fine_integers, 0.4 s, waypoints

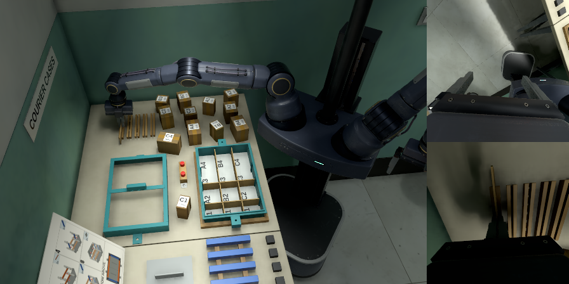R 398 -760 29, 5 -6 -100, -64 77 -8, 2. L 289 331 311, 0 0 -100, 0 -100 0, 110. Base. Camera 1108 196 1135, -56 -37 -74, -55 84 0
39759,-76029,2935,-10542,29264,-1222,215,28859,33135,31100,-31397,-1,31,11000,0,0,0

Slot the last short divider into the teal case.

39645,-75440,7703,-10663,29238,-1135,14,28872,33142,31097,-31407,-1,14,11000,0,23,2
